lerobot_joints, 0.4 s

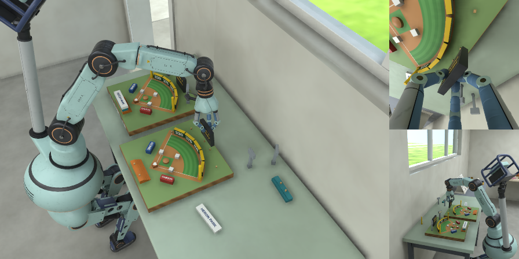R joints 41 19 74 -4 72 -25, 400 -384 138, -7 -21 -97, 97 -23 -2, 11, tips 0 -20 147, 7 7 144, -7 7 143. Torso joints 109. Base. Camera -220 -1094 1154, 41 53 -74, 78 -62 -1
{"j1.pos": 40.9, "j2.pos": 18.9, "j3.pos": 74.4, "j4.pos": -4.2, "j5.pos": 72.4, "j6.pos": -25.4, "grip.pos": 8, "thumb_x.pos": 0.0, "thumb_y.pos": -19.8, "thumb_z.pos": 146.8, "index_x.pos": 6.9, "index_y.pos": 7.4, "index_z.pos": 143.7, "middle_x.pos": -6.8, "middle_y.pos": 7.4, "middle_z.pos": 143.4, "t1.pos": 108.8, "forward.pos": 0.0, "left.pos": 0.0, "turn_left.pos": 0.0}

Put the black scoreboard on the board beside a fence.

{"j1.pos": 40.8, "j2.pos": 19.6, "j3.pos": 76.8, "j4.pos": -4.6, "j5.pos": 69.5, "j6.pos": -24.7, "grip.pos": 0, "thumb_x.pos": 0.0, "thumb_y.pos": -9.2, "thumb_z.pos": 141.6, "index_x.pos": 2.5, "index_y.pos": 1.4, "index_z.pos": 140.6, "middle_x.pos": -2.3, "middle_y.pos": 1.4, "middle_z.pos": 140.3, "t1.pos": 108.8, "forward.pos": 0.0, "left.pos": -0.1, "turn_left.pos": 0.0}
